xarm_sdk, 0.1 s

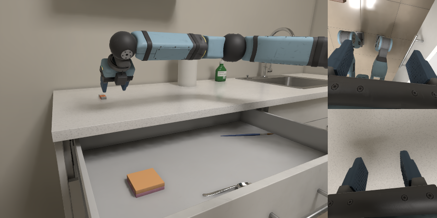R 662 -773 226, 4 -67 -74, -100 -6 0, 58. L 550 -86 225, 0 0 -100, 0 -100 0, 94. Camera 827 -63 340, -43 -86 -27, -89 45 0
right.set_servo_cartesian([662.3, -773.3, 225.6, 179.9, -42.2, -86.2])
right.set_gripper_position(524)
left.set_servo_cartesian([549.6, -86.3, 224.8, 180.0, 0.0, 0.0])
left.set_gripper_position(850)

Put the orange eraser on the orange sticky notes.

right.set_servo_cartesian([664.5, -824.3, 225.2, 179.8, -45.5, -85.2])
left.set_servo_cartesian([549.6, -86.5, 225.1, 180.0, 0.0, 0.0])
